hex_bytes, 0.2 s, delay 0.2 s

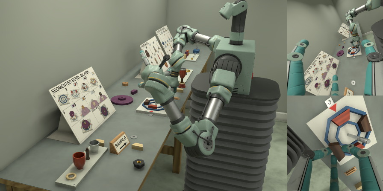R 156 702 1728, -18 98 6, -16 -9 98, 22, tips 0 -17 144, 24 13 147, -12 3 144. L 35 383 1259, -8 7 99, 100 5 8, 142, tips 0 82 147, 71 -41 147, -71 -41 147. Base. Camera 778, 1 37 93, 100 -1 0

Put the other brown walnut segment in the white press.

7F680A802800800800F2180080080080080080080E803800800800800800800800000800800800800800800800800800800800800
